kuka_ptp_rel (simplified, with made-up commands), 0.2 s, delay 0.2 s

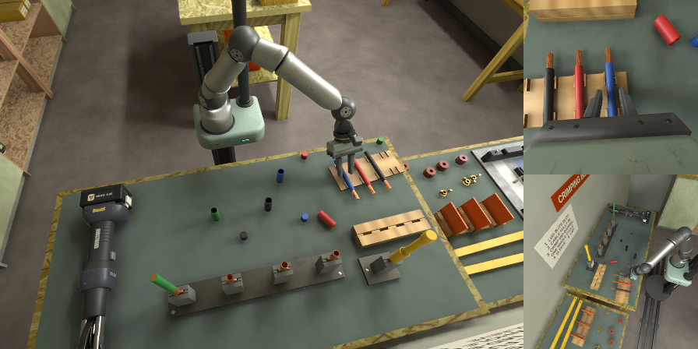R joints -32 27 21 92 -46 46 71, 520 409 1130, 54 6 -84, 11 -99 0, 31. Torso joints 577. Base. Camera 958 6 1938, -51 12 -85, 21 98 1

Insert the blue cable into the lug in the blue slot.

PTP_REL {A1 -0.07, A2 0.17, A3 -0.11, A4 0.04, A5 -0.14, A6 -0.17, A7 0.16}
